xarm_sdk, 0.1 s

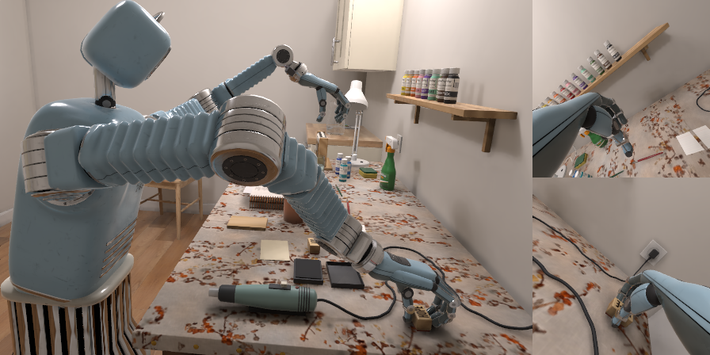R 734 -47 21, 9 1 -100, 99 8 9, 26, tips 16 69 128, 25 112 127, 6 111 127, -11 112 123, -28 116 106. L 578 550 335, 0 1 -100, -98 -17 0, 46, tips 16 -58 128, 25 -121 127, 7 -120 127, -11 -121 122, -27 -124 106. Camera 474 -767 460, -7 97 -25, 100 8 4
right.set_servo_cartesian([733.5, -47.1, 20.7, 174.8, 0.0, 94.6])
right.set_gripper_position(204)
right.move_thumb(16.2, 69.1, 128.0)
right.move_index(24.9, 111.5, 127.3)
right.move_middle(6.5, 111.4, 127.4)
right.move_ring(-11.3, 111.5, 122.6)
right.move_little(-27.8, 115.8, 106.4)
left.set_servo_cartesian([578.3, 550.1, 334.8, -179.9, 0.6, -79.9])
left.set_gripper_position(365)
left.move_thumb(16.3, -57.7, 127.5)
left.move_index(25.1, -120.7, 127.4)
left.move_middle(6.9, -120.5, 127.4)
left.move_ring(-11.2, -121.2, 122.2)
left.move_little(-27.3, -124.0, 105.9)

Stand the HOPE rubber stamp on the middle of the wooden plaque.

right.set_servo_cartesian([733.4, -47.1, 20.8, 174.8, 0.0, 94.7])
right.set_gripper_position(193)
right.move_thumb(16.2, 70.7, 125.8)
right.move_index(24.9, 109.8, 126.9)
right.move_middle(6.5, 110.4, 126.9)
right.move_ring(-11.3, 106.2, 122.6)
right.move_little(-27.8, 108.5, 106.4)
left.set_servo_cartesian([578.1, 550.2, 334.8, -179.9, 0.6, -80.0])
left.set_gripper_position(368)
left.move_thumb(16.5, -57.5, 127.5)
left.move_index(25.1, -121.2, 127.3)
left.move_middle(6.8, -121.2, 127.4)
left.move_ring(-11.1, -120.7, 122.6)
left.move_little(-27.5, -123.3, 105.8)
